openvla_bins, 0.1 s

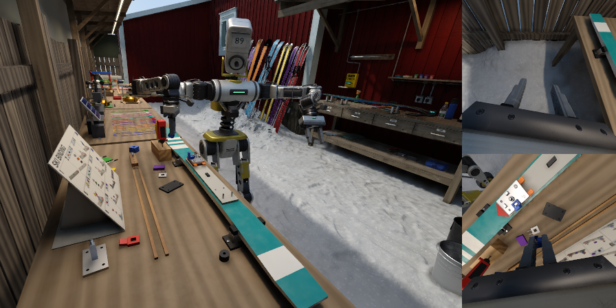R -258 -101 986, -6 93 36, 3 36 -93, 13. L 394 -60 1034, 7 95 -32, -98 1 -18, 50. Base. Camera 515, 6 -93 -36

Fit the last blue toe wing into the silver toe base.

128 128 128 128 128 128 0 128 128 128 128 128 128 116 125 128 128
